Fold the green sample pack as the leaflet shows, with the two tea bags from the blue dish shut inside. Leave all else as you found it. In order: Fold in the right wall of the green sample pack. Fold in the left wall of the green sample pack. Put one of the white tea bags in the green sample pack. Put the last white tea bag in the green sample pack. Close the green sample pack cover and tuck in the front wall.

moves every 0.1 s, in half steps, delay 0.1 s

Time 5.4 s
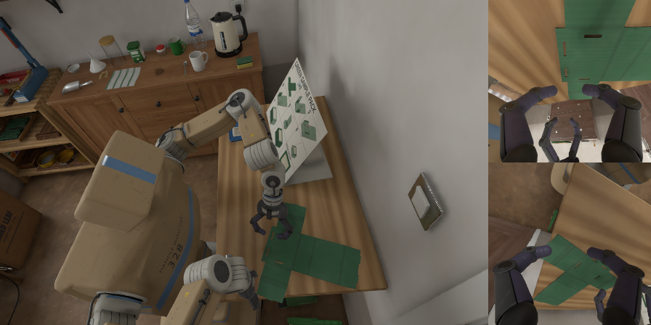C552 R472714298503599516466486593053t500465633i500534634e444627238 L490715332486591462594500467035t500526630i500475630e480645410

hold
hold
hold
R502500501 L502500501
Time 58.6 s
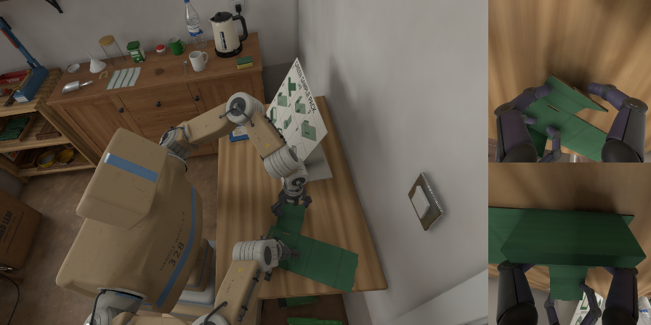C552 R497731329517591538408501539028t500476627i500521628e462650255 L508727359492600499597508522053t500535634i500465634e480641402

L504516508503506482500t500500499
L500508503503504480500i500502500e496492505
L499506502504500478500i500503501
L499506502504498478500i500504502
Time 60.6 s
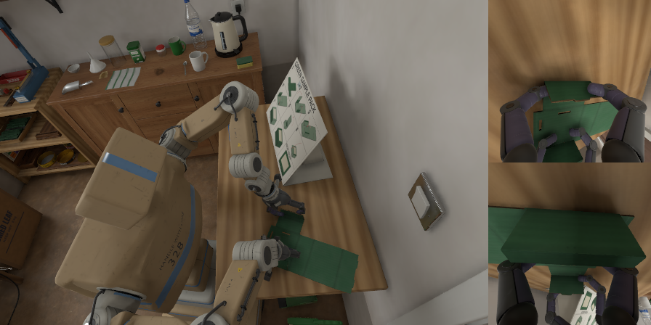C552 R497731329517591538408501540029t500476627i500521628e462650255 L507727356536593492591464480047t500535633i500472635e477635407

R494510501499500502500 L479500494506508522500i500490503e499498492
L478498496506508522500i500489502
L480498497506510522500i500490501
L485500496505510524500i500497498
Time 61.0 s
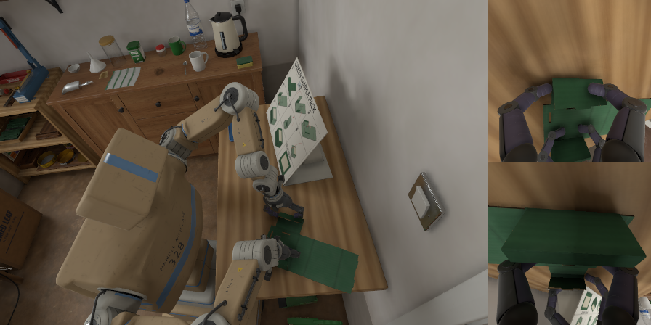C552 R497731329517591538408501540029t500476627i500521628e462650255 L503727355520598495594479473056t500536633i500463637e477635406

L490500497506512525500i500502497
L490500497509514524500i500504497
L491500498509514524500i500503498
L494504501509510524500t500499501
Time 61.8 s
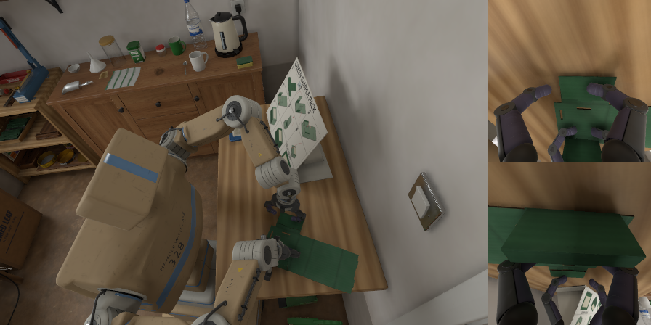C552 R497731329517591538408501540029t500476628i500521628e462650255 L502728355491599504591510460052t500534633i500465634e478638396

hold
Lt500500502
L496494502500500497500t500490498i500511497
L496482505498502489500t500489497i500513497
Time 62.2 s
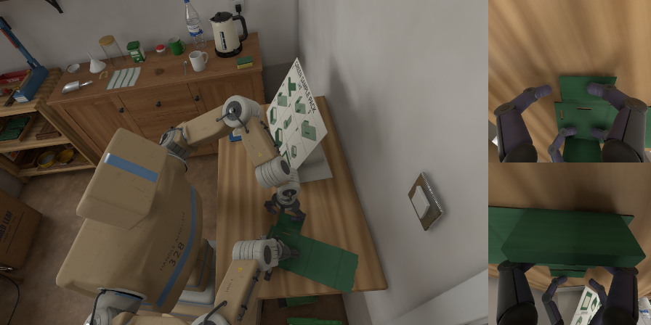C552 R497731329517591538408501540029t500476627i500521628e462650255 L502728356491600504591510460052t500534633i500465634e479638396

L501476508495502484500i500511497
L506482512491502486500t500494499i500507499
L517492518490502490500i500503499
L532504524488504496500t500495498i500506497
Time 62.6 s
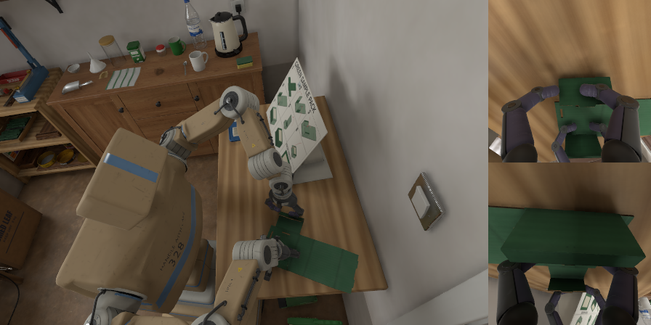C552 R497731329517591538408501540029t500476628i500521628e462650255 L503725358501600499591498459028t500522630i500477631e477635402

L536516522487504500500t500490495i500516492
L520524513492502504500t500485491i500523486
L503524500494498505500t500485492i500521487
L495522494495496506500t500507504i500491506
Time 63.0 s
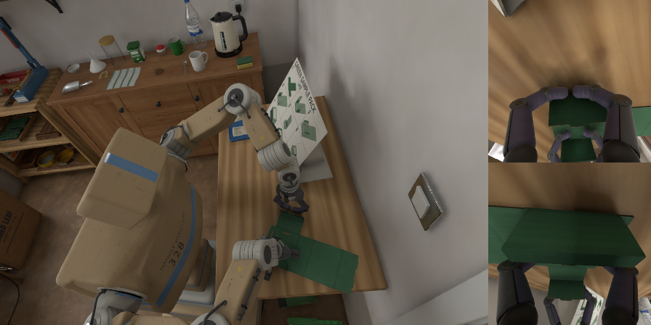C552 R497731329517591538408501540029t500476628i500521628e462650255 L509729361500600492590496457000t500510624i500494622e479638409

L493516490494498508500
L492506484491500508500t500510506
L490500483491500506500
L489496484492498501500i500498501
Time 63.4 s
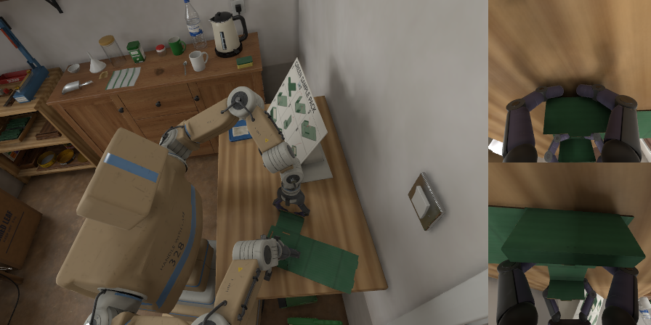C552 R497731329517591538408501540029t500476628i500521628e462650255 L508732358495599487591499459019t500518629i500483630e481642410

L489492482491496496500t500501501
L489486482490494493500
L491482486490490487500
L493480490489490482500
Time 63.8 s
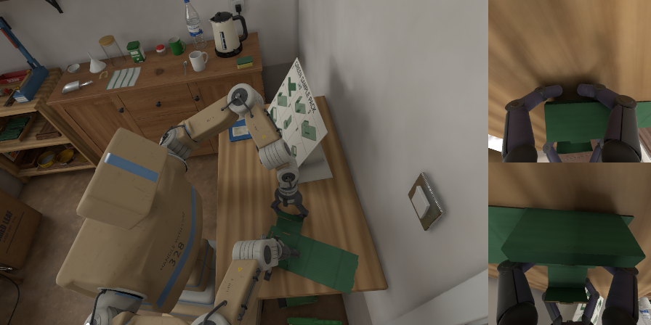C552 R497731329517591538408501540029t500476628i500521628e462650255 L506730355499598480593493463021t500519630i500482630e481642414

L494478491487490480500e487486530
L494478491486488479500e488490529
L493480492487490478500
L493484492485498476500
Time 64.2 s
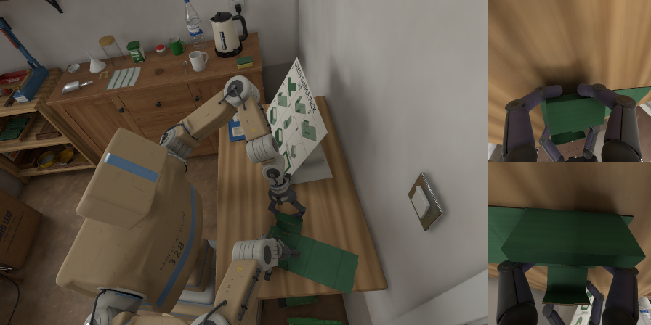C552 R497731329517591538408501540029t500476628i500521628e462650255 L506726353516595472593476472021t500519630i500482630e478640420

L495488494485506476500
L495488494487508478500
L495488494487506478500
L494488495485506476500
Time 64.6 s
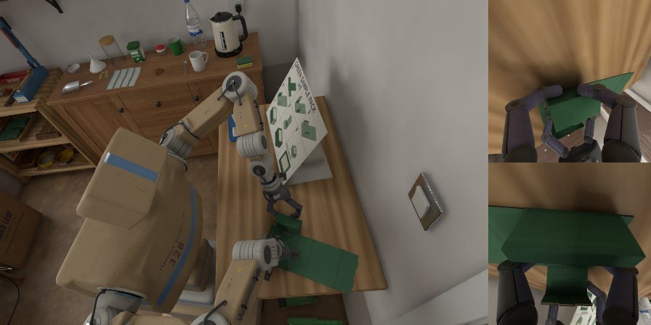C552 R497731329517591538408501540029t500476628i500521628e462650255 L505724351530587461587458473021t500519630i500482630e476641427

L495490496487504480500
Lt500500499
L497496498
Lt500499499
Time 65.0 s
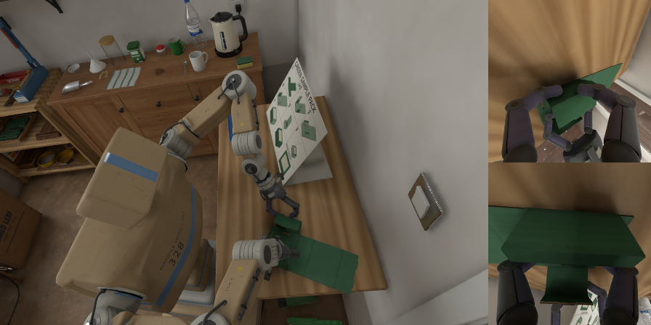C552 R497731329517591538408501540029t500476628i500521628e462650255 L505722351538581455581447474021t500519630i500482631e476644432

hold
L497496498496506495500
L496494495492514484500
L496490492488520476500
L496488492488522473500t500500501
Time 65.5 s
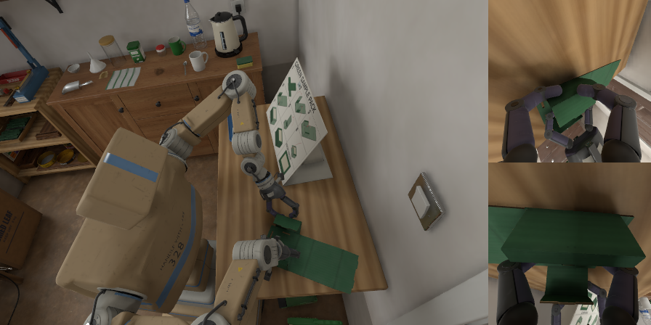C552 R497731329517591538408501540029t500476628i500521628e462650255 L505722350540577451577442472021t500519629i500481631e475646435

L495488494491522476500
L494490491496526482500
L494490488501530488500
L494490488503530492500e493504512
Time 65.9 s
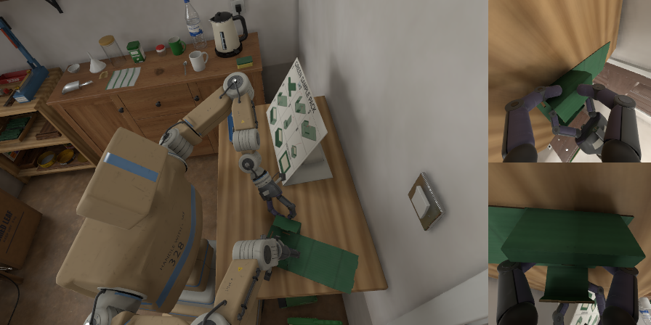C552 R497731329517591537408501540029t500476628i500521628e462650255 L505720348543567439560429464021t500519630i500481631e473653443

L493492490503530492500
L493492490502528494500
L493494490504526495500
L493494490504524495500
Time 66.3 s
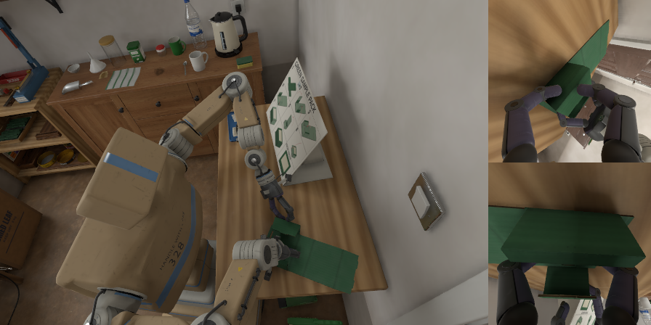C552 R497731329517591538408501540029t500476628i500521628e462650255 L503718346532566432547427451022t500519630i500481631e472654445

L494496488509522494500i500502500
L492498487516518495500i500502499
L494500488521508498500
L494502491522498501500
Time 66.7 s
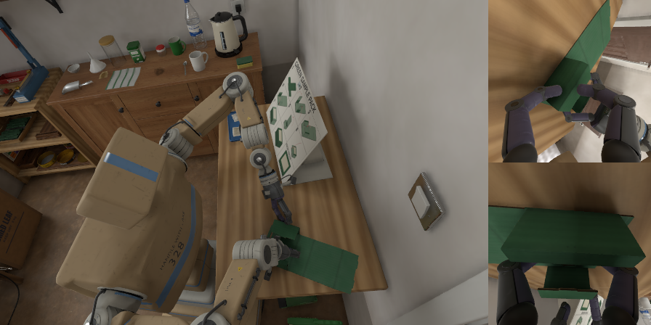C552 R497731329517591537408501540029t500476628i500521628e462650255 L502718344524570433535429439021t500519630i500481631e473652443

L496502495519492504500
L497504498519488504500
L497504498521492506500
L497508498524502508500i500500501
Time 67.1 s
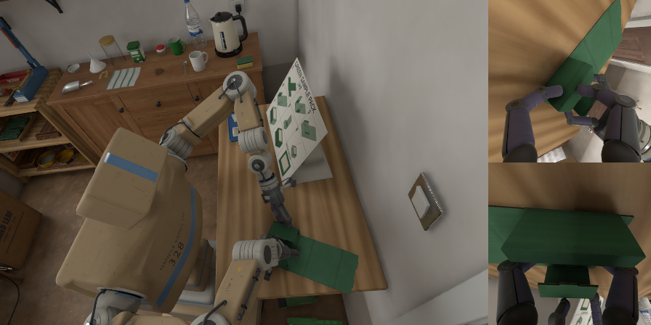C552 R497731329517591537408501540029t500476628i500521628e462650255 L502719343524579444539439431020t500519630i500483630e476645433

L497510498526510509500
L498512499527510508500t500499500i500499501
L497514500522506507500i500499501
L499516502513500502500t500498501
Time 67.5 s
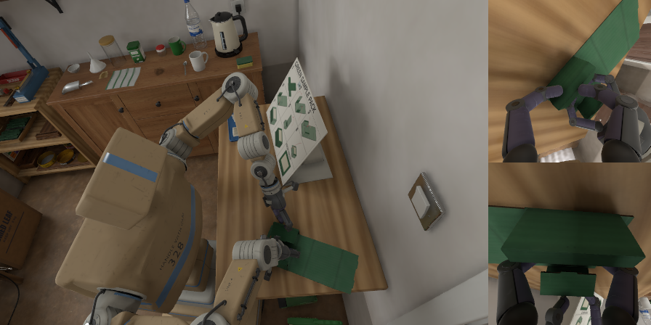C552 R497731329517591538408501540029t500476628i500521628e462650255 L501720343518589458538454420021t500521629i500483630e477639423

L499516504506490499500i500499501e503498482
L500514507500478500500t500497502e500498490
L499510504497476500500
L499506502498486499500t500497502
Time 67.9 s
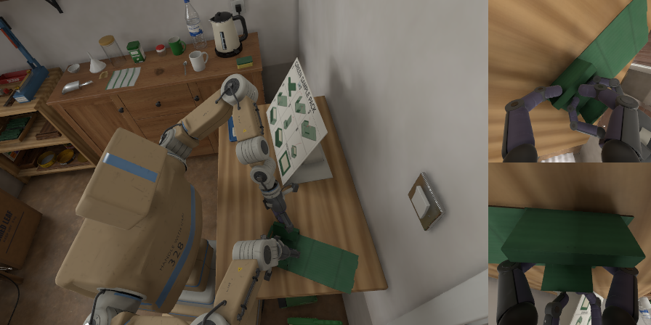C552 R497731329517591538408501540029t500476628i500521628e462650255 L502721343520591464544458420023t500521629i500481630e477637419

L497506500500494500500t500497502i500500501
hold
hold
R496506499496496489500 L499508502502494501500t500507503i500492501
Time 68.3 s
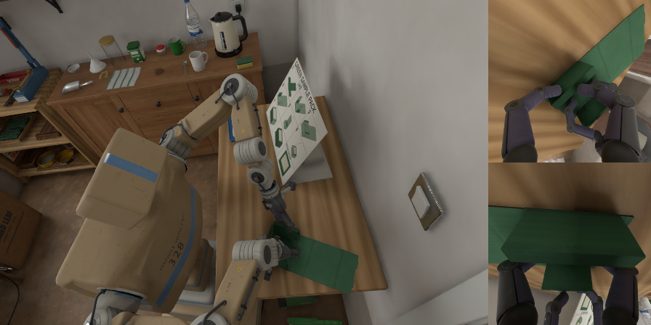C552 R497731329517591538408501540029t500476628i500521628e462650255 L502721343523590464548457424022t500519630i500481631e477637418

R497500500491494476500t500497503i500505503 L499510502502490501500t500509502i500490500
R499494502489492472500t500497502i500506503 L500510500500488500500t500511502
R500492500489492472500t500497500i500507503 L501508498500486500500t500510502i500497499
R500494503493486480500i500507503 L501506498500488500500t500508502i500501499
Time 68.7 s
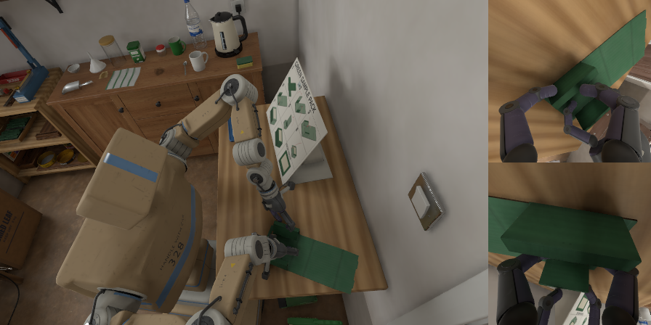C552 R497730329528590534408515536032t500473630i500522628e462648257 L502722344525590465553457427035t500524630i500473631e477637418

R501498506496482492500t500499500i500507504 L501504498500490500500
R501500506497478498500i500507504 L501504498500490500500
R501500508498480499500i500507504 L500502500500490500500t500501502i500501500
R500500510501490506500i500507504 L500502500500492500500
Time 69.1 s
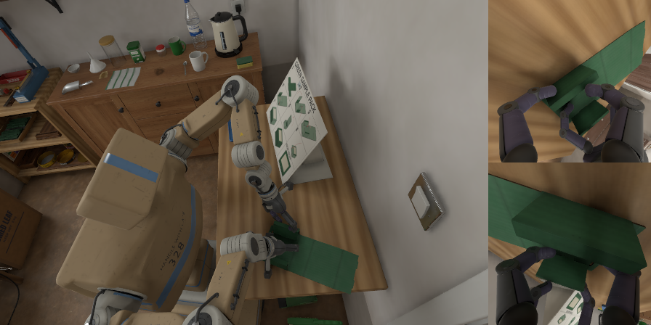C552 R498729330531589534406524524037t500472630i500525629e461647257 L503722343528590467559457431041t500531630i500473630e477637416

R500498510502502514500i500507504 Lt500499501
R499498512504506518500i500507503 L500504500500496500500t500498501
R500498513506508519500 L499504502501496498500t500499500
R502496511505514516500e503504512 L497504500500496497500t500497499i500504499
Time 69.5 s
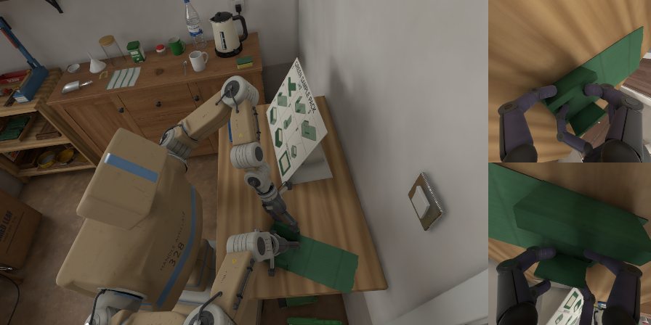C552 R498729332523590536404516522042t500472630i500529632e462648259 L503722343529590468561456434040t500530630i500474630e477637415

R500496510505522514500i500501500 L497502500t500494498i500507498
R500494510506524512500i500497499 L497502500498498499500i500508497
R500496510504522511500i500496498 Lt500494499i500506498
R503498512502512501500i500496498 L498498499497500498500t500497500i500502499
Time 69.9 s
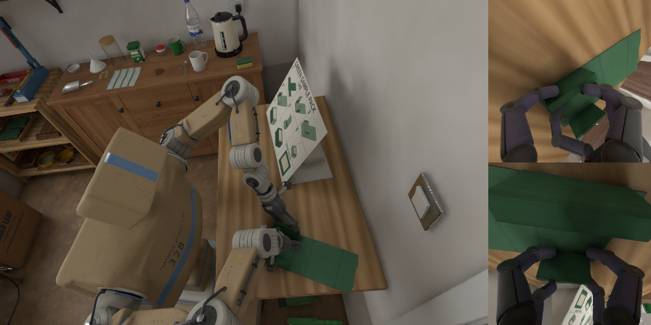C552 R498729334517591537407504536044t500472630i500532632e463649261 L503722344532589468562455436033t500527629i500477629e477636415

R503500512499500492500 L496496499495500496500i500499501
R501504508493492482500 Lt500500501i500498501
R499506504492490477500i500499500 L498498499498498499500i500497501
R499508502495490484500 L498498499
